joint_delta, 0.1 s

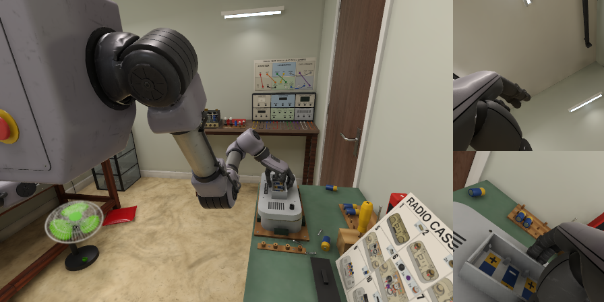R joints 21 7 75 -33 -95 86, 505 -442 134, -1 -5 -100, -3 -100 5, 51, tips 14 15 124, 24 81 126, 5 81 125, -12 43 56, -28 40 51. L joints -52 10 140 10 30 0, 311 270 381, 98 -14 -16, -17 -4 -98, 96, tips 15 12 123, 26 -105 124, 5 -106 125, -16 -106 122, -40 -102 103. Torso joints 587. Base. Camera -321 -391 590, 92 17 -35, 17 -98 -4

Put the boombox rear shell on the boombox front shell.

R540503435504529514485t503536490i498480497m500482495r500500500l500500500 Li500500500m500500500
